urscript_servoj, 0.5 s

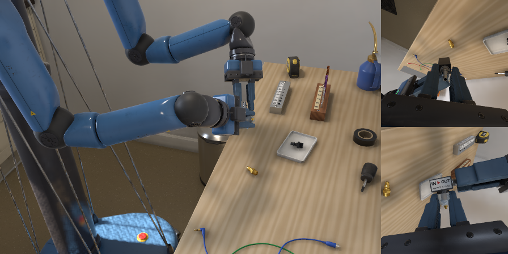R joints -17 4 100 41 -64 14, 533 62 145, 40 73 -55, -17 65 74, 20. L joints 4 7 107 40 -98 -54, 512 106 152, 22 -62 -75, 89 44 -11, 23. Torso joints 779. Camera 735 -799 769, -32 74 -59, 94 35 -6
servoj([-0.3025, 0.0783, 1.7457, 0.7070, -1.1162, 0.2407]) # right
rq_move(201) # right
servoj([0.0775, 0.1166, 1.8644, 0.7020, -1.7183, -0.9412]) # left
rq_move(192) # left
set_torso([0.779])

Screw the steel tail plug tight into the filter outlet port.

servoj([-0.3022, 0.0780, 1.7462, 0.7080, -1.1162, 0.2405]) # right
rq_move(254) # right
servoj([0.0785, 0.1127, 1.8671, 0.7066, -1.7153, 0.0900]) # left
